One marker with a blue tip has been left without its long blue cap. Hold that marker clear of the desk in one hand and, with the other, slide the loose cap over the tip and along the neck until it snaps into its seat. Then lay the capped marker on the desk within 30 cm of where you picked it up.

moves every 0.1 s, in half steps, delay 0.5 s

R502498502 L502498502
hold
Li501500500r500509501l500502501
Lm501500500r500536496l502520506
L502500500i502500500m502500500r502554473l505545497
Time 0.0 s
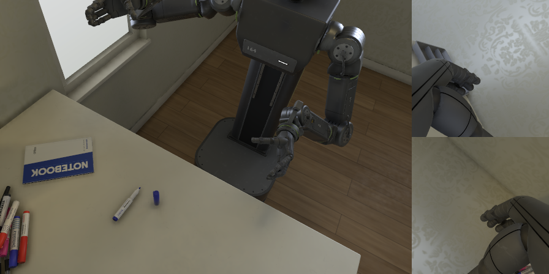C552 R454607418507492401400502493080t513490603i518589604m503590605r489590602l476588586e458664512 L551661361409488461462488592081t513510603i518411604m503411605r489410602l476412586e637708425

Lr502545457l506552473
Lr502522461l504534460
hold
Ll500500487
Lr500500498l501500498
R504504502 L502504502r500500498l500500498
R504516502e500518498 L502516502e500516500
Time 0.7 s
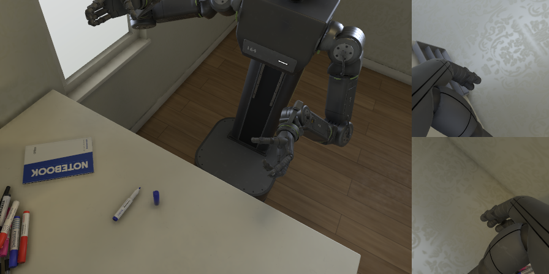C552 R454606418507492401400502493080t513490603i518589604m503590605r489590602l476588586e458664512 L551661361409488461462488592081t513510603i520411604m505411605r491466570l481464574e637708425

R504532502e500534498 L502532502e500534498
R502548500e500550500 L502548502r500499499e500548500
R502560500e502558504 L502560500e501554508
R502558502e502558502 L502558500e501552506
R502552502e502554502 L502554502r500500499e500552504
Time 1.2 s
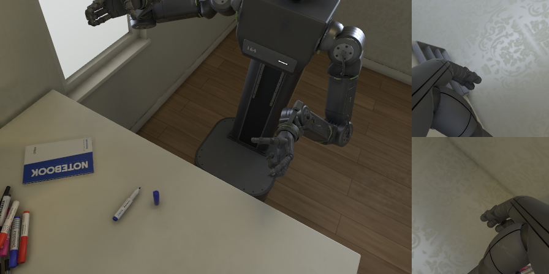C552 R454607419507492401400502493080t513490603i518589604m503590605r489590602l476588586e458665513 L551662361409488461462488592081t513511603i520411604m505411605r491467557l482468551e637709425

R502548502e500550500 L502548502e500550500
R502548500e500550498 L502548502e500550500
R502546502e500548498 L502546500e500548498
R502542502e500546498 L502544500e500548496
R502534502e495540494 L502536500e497546490
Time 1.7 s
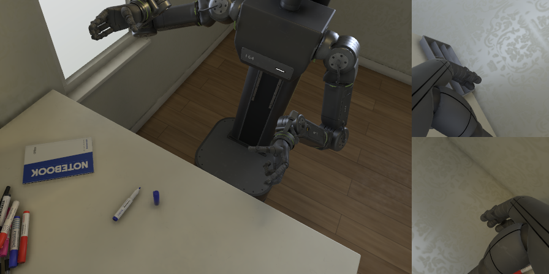C552 R454619419507492401400502493080t513490603i518589604m503590605r489590602l476588586e459677513 L551674361409488461462488592081t513511603i520411604m505411605r491466556l482467550e637720426

R502520502e495526492 L502520502e497532490
Le497516492
R504500502 L502500502
hold
hold
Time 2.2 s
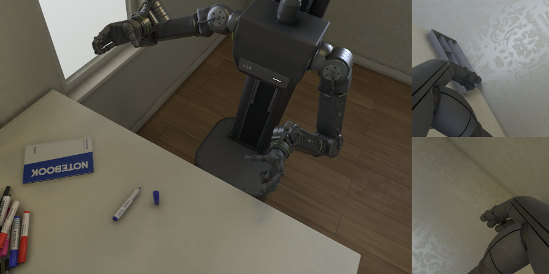C552 R454630419507492401400502493080t513490603i518589604m503590605r489590602l476588586e459688513 L551685361409488461462488592081t513511603i520411604m505411605r492467555l482467550e637731426

R502500500
R502500500t500501501i500499501m500498500r500498500l500499501 Lt500498501i500504501m500502500
R500516484505496510500t500507501i500493501m500493500r500493500l500495503 L498500500495508494500t500493501i500510501m500507500
R500536460510490523500t500511501i500488501m500488500r500488500l500491504 L492502501491518489500t500489501i500514501m500512500
R500558436518484536500t500514501i500490500m500488500r500488500l500491504 L486502499486528481500t500488501i500512500m500512500
